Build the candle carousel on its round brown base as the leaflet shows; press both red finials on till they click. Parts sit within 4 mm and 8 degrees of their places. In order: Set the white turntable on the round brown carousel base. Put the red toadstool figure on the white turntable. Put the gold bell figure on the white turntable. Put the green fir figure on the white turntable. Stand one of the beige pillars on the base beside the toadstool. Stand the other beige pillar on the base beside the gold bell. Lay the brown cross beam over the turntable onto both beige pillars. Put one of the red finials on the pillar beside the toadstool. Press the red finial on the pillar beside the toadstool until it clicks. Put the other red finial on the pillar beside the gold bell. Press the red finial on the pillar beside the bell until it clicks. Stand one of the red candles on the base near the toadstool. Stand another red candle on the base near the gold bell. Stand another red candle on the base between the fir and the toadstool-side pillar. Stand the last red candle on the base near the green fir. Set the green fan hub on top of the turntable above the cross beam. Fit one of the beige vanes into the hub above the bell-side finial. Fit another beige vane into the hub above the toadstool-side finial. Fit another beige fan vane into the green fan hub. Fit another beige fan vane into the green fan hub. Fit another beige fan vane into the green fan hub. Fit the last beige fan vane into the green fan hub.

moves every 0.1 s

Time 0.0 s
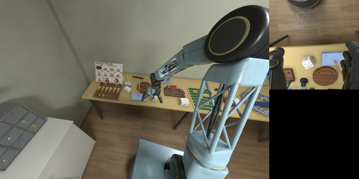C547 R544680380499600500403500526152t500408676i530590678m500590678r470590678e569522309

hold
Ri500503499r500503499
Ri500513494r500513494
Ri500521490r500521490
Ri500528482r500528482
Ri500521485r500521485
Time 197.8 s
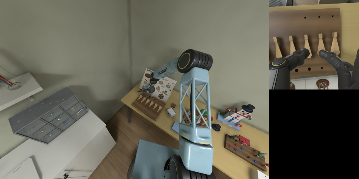C547 R538714416478596485430495571024t500476675i530618663m500522678r470621660e575565352

R448525524499492503500i500507494r500503497
R459525515500496502500
R471524505500498501500
R484519499
R493513497
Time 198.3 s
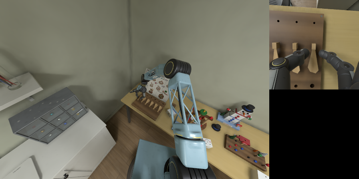C547 R516727424477595479422495563024t500476675i530624657m500522678r470625657e565581361

R498506497
hold
R500499500
hold
R500501500m500499501
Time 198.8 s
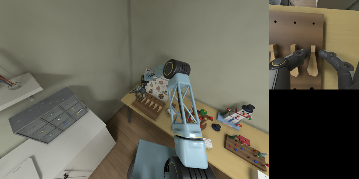C547 R515729423477595480423495563024t500476675i530625657m500522678r470625657e564582361

R500505499t500504501m500496501
R500509498m500496500
R500507499m500494500
Rt500505500m500494500
Rt500505500m500495500
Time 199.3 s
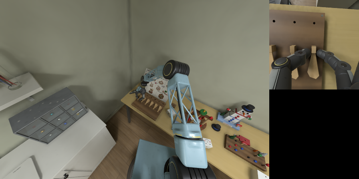C547 R515731423477595480423495563013t500480676i530625657m500516678r470625657e564583362

Rt500506500m500494500
R499502500500500500500t500506500m500494500
Rt500502499m500497499
Rt500504498i500498501m500493497r500497503
Rt500507496i500494505m500489494r500493506
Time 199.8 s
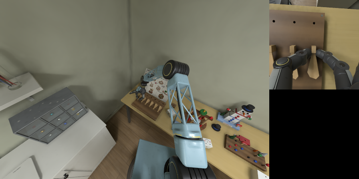C547 R515731423477595480423495563008t500482676i530623658m500513679r470624657e564583362

Ri500492507m500488494
R500500500t500508497i500492506m500488495r500492506
R500496500i500492506r500492506
R500491500t500507498i500492506m500490496r500492506
R500485500t500505499i500492505m500494498r500492505
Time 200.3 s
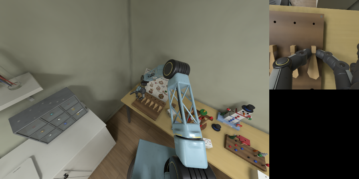C547 R515729423477595480423495563007t500483676i530612667m500513678r470612667e564582362

R500484500t500504499i500493505m500495498r500492505
R500489500i500498501
Ri500499500m500494498
Ri500501499r500499500
Ri500499500r500501500
R501499500
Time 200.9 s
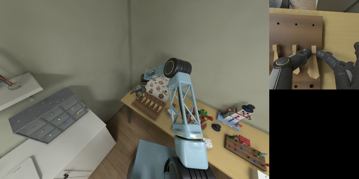C547 R515726423477595480423495563008t500483676i530607670m500514678r470606671e564579360

R504493501
R510486502
R524479497500498500500i500501500r500502499
R539475490500495500500
R551474482500492500500m500493498r500502498
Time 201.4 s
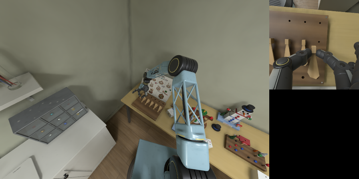C547 R524718421478595480421495561008t500483676i530607670m500514678r470609670e570572357

R556476477500488500500t500505498i500498501m500492497r500502499
R558479475500483500500t500506498i500497502m500490496r500499500
R559480475500480499500i500495503m500489496r500496503
R560480475500478499500t500507497i500494503m500488495r500498501
R559480474500478499500t500508497m500487495
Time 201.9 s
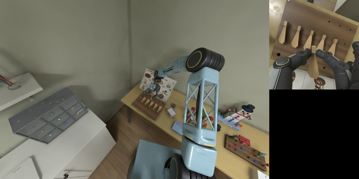C547 R551707410484596476408494538007t500483676i530604672m500513678r470605672e587559345

R560481475500478500500i500496502m500488495r500504497
R560481475500478500500i500495502
R560482474500478499500i500495502
R559481474500478499500
R559481474500478500500
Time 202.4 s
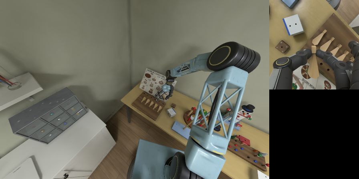C547 R586696396495596473400493494007t500483676i530596676m500513678r470603673e601549332

R560482474500478500500
R560482474500478500500
R559481475500478500500
R559483474500478500500
R560484474500478500500
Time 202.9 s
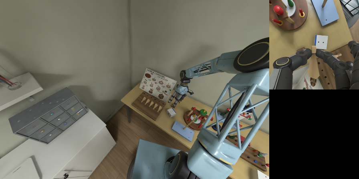C547 R618687382505597475411492455007t500483676i530595676m500513678r470603673e612540315

R559484473500479500500
R559485473500481500500
R559488472500485499500
R558491472499489499500
R548496475499493500500
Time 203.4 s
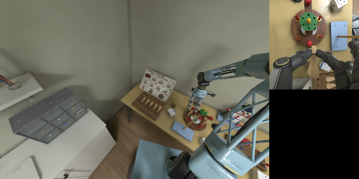C547 R649680368512597478429492430007t500483676i530595676m500513678r470603673e621535300

R536502480500496500500
R521508487
R509510493
R502507497t500507498r500505497
Rt500504499m500492497
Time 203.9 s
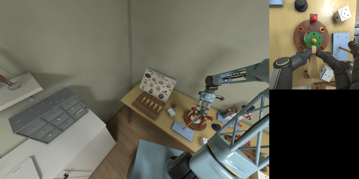C547 R660683361512597478432492427007t500483676i530595676m500513678r470603673e626536296

R499500500t500503499i500504498m500494498r500507495
Ri500507497r500507495
Ri500509496r500506495
Ri500508496r500507495
R500501500
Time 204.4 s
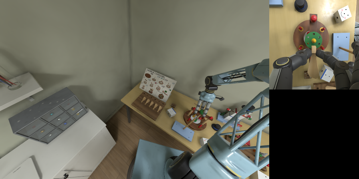C547 R660683361512597478432492427008t500482676i530604672m500513678r470608670e625536296

R499503500500500501500
R498504500500500502500
R499503500499500502500
R499503500
R499505500
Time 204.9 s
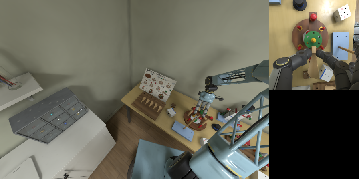C547 R659685361510597477432490427008t500482676i530606671m500513678r470610669e627538297

R500507500
R500508500i500501499r500504497
R500508501
R499507501
R499505500
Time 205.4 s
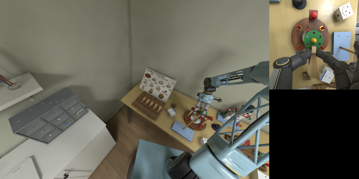C547 R659689362510597477432490427008t500482676i530607670m500513678r470611668e628540299

hold
hold
R501500500
hold
Rt500502500m500497499r500502499
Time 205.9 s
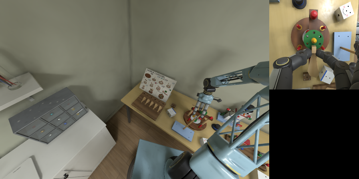C547 R659689362510597477432490427008t500482676i530607670m500513678r470611668e628540299

Rt500499500m500499500r500501500
Rm500501500
hold
Rt500499500m500501500
Rt500498500m500501500
Rt500494500i500501499m500506500
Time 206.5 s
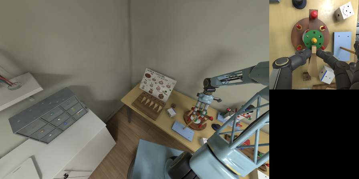C547 R659689362510597477432490427011t500480676i530607670m500515679r470611668e628540299

Rt500493499i500509494m500508499r500507494
Rt500495499i500512492r500511492
Rt500498500i500514490r500509492
Rm500501500
Ri500506495r500505496
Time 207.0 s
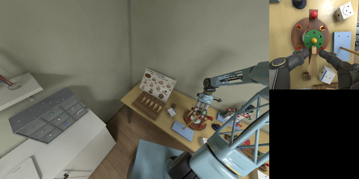C547 R659689362510597477432490427025t500475676i530619661m500523678r470617664e628540299

R499496501i500504497r500506495
R498489504r500504496
R493484508r500505496
R487483511r500505496
R475488516501502501500r500508492
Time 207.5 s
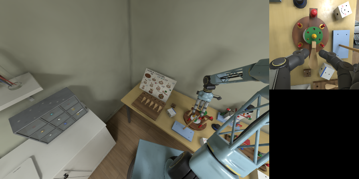C547 R656684365510597477432490427024t500475676i530625657m500522678r470620661e626538299

R460495521501506501500r500505496
R447503524501511501500
R441509525502515501500
R440513524502519501500
R440516523503522501500
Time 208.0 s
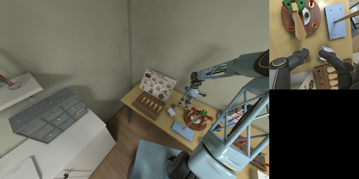C547 R629685377504598478418491444024t500475676i530625657m500522678r470625657e617538308

R440518523503523502500
R440518522504523502500
R440518522504524501500
R440519522504524501500
R440520522503523501500
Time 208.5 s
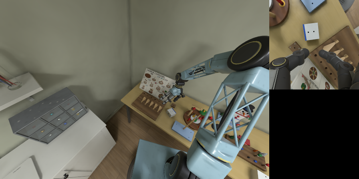C547 R598695388495599484402493483024t500475676i530625657m500522678r470625657e606541321

R440520521503523500500
R440520521504523500500
R439519521504523500500
R441520520504524500500
R440520521504524499500
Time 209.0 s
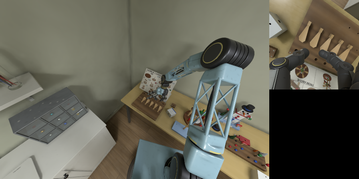C547 R566706399491599492404493526024t500475676i530625657m500522678r470625657e588546335

R440520521503522499500
R441520521503521499500
R444522520503518498500
R445524519502514498500
R452527517502509499500
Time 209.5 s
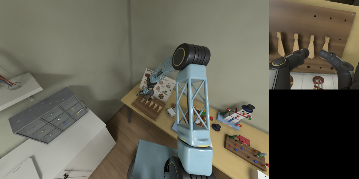C547 R535717410493600499419495558024t500475676i530625657m500522678r470625657e563555346

R467528512501505500500
R482525506
R493519502
R498512500
R501505500
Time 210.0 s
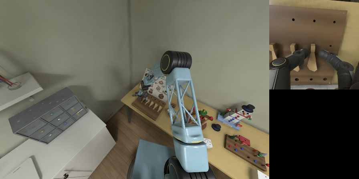C547 R525729414493600500422495562024t500475676i530625657m500522678r470624657e554564352

hold
hold
hold
R500504500500501500500t500504500m500497500
R501508499t500506500m500495500
R501507499
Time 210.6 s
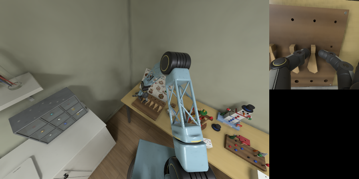C547 R526731414493600500422495562020t500477676i530625657m500520678r470624657e554566353

Rt500506500m500495500
R500500500t500506500m500495500
Rt500506500m500495500
Rt500501500m500495500
Rt500502499m500498499
Rt500505498i500498501m500494497r500497502
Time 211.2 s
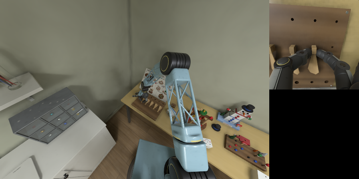C547 R526731414493600500422495562009t500482677i530625657m500515679r470624657e554566354

Rt500508496i500494505m500490495r500493506
Rt500509496i500492506m500489495r500493506
R500499500i500492506r500492506
R500495500i500492506m500489496r500492506
R500489500t500508497i500492505r500492506
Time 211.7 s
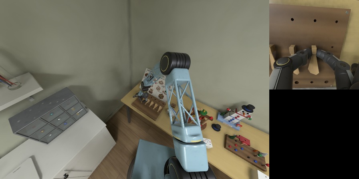C547 R526731413493600500422495562007t500484676i530615665m500514678r470614665e554566353

R500485500i500492505r500492505
R501484500i500492505r500492505
R501490499i500492505r500492505
R500496499i500492505r500492505
Ri500492504r500493504
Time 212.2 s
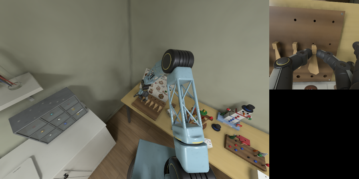C547 R526725414493600500422494562007t500484676i530603672m500514678r470603673e555562351

Ri500492504r500496502
R500499500
R502493500i500496502r500498501
R505486498
R517478493500501500500
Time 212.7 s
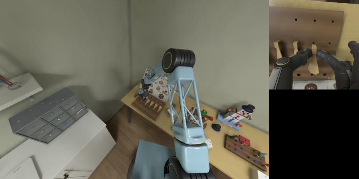C547 R527722413493600500422495562007t500484676i530595676m500514678r470598675e556560349

R530474486500504500500
R544473481500508500500
R552475476500511500500
R556477475500516500500
R557479474500519500500
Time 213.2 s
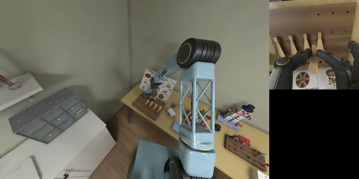C547 R549709403493600502434494574007t500484676i530595676m500514678r470598676e568545337

R556480474500521500500
R556480474500522500500e516477472
R556480474501523500500
R557480474501523499500
R557481474500522499500
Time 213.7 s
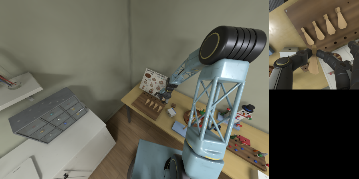C547 R579698390495600507469492595007t500484676i530595676m500514678r470598676e578532322

R556481474500522500500
R556481474500522500500
R557481474500522499500
R557481474500522499500
R556481474500523499500
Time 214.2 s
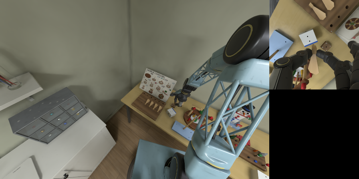C547 R609688376498600509509491599007t500484676i530595676m500514678r470598676e585525308

R556482474500523499500
R557483474500522499500
R557484474500522498500
R558484474500522498500
R557486474500520499500
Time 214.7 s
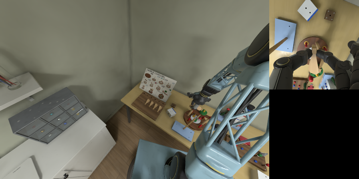C547 R639679363504599510548490587007t500484676i530595676m500514678r470598676e590521299

R558489475500518499500
R558494476500514499500
R553498478500510499500
R542506483500506499500
R528513490
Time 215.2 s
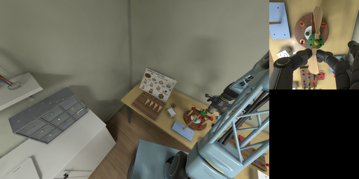C547 R667677351506599509567489573007t500484676i530595676m500514678r470598676e600523297

R514516496
R505514500
R500508500
hold
hold
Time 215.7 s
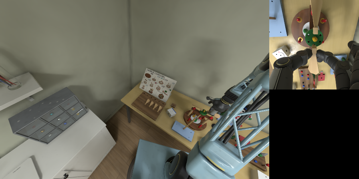C547 R671683350507599509567489573007t500484676i530595676m500514678r470598676e605526299

hold
R501501501499501500500
R502503502
R502504502499500499500
R502503501499500499500
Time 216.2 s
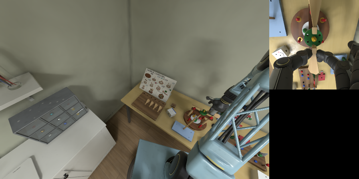C547 R672684350507599508567489573007t500484676i530595676m500514678r470598676e605527301

R501504501
R500506500
R500508500
R500508499
R500508499
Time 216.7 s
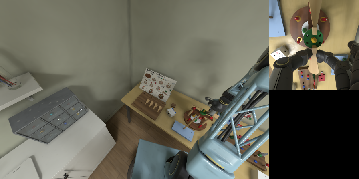C547 R672686350508599507568489573007t500484676i530595676m500514678r470598676e606529303

R500507499
R500504500
hold
hold
hold
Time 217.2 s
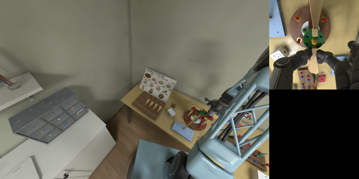C547 R672689350508599507568489573007t500484676i530595676m500514678r470598676e607530304

hold
Rt500505498m500492497
Rt500502499m500498499
Rt500499500m500501500
hold
Rt500499500
Rt500499500m500501500
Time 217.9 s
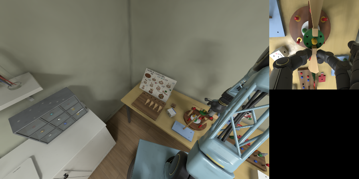C547 R672689350508599507568489573010t500482676i530595676m500516678r470598676e607530304

Rt500496500m500503500
Rt500492500i500511494m500507500r500510494
Rt500493500i500519489m500506500r500516490
Rt500496500i500520488m500504500r500516490
Ri500519488r500516489
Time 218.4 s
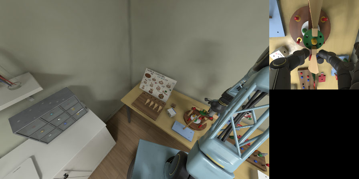C547 R672689350508599507568489573023t500476676i530610668m500522678r470610668e607530304

Ri500513491r500513490
R500498500i500509493r500510492
R499492499
R498485499
R493479500500499500500i500503497
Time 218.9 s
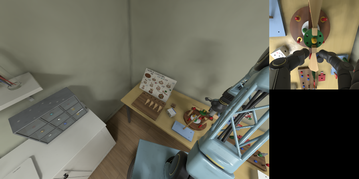C547 R672686350508599507568489573024t500476676i530622659m500522678r470624658e605528302

R486477503500498500500i500503497r500501499
R472483509500497500500
R458492516500494501500i500503497
R447502521499488501500
R443509524499484501500i500504496
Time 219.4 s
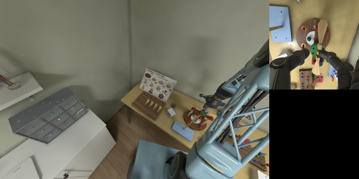C547 R655679356507599508560489580024t500476676i530622659m500522678r470625657e595522299

R442514524500480501500
R443516524500477501500
R444518524500476501500
R443519524499476502500
R443520524499476502500
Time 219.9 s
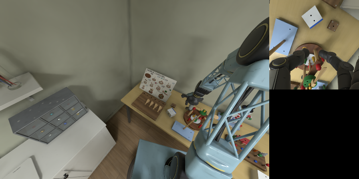C547 R624688369502600509523491597024t500476676i530622659m500522678r470625657e589524306

R444519524500476501500
R444519524500476501500
R444519525500476502500
R444520525499477502500e488515526
R444520524499477501500
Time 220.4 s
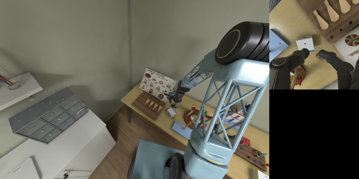C547 R594698381497600507480493598024t500476676i530622659m500522678r470625657e584530318

R443520524500476501500
R443520524500476501500
R445519524500476501500
R443519524499477501500
R443520524499478500500
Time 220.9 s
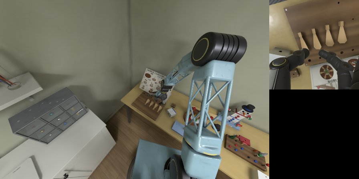C547 R564709394494600502440494580024t500476676i530622659m500522678r470625657e575541332

R445522524500481500500
R447525523500485500500
R453527520500490501500
R466528514501494501500
R480526507
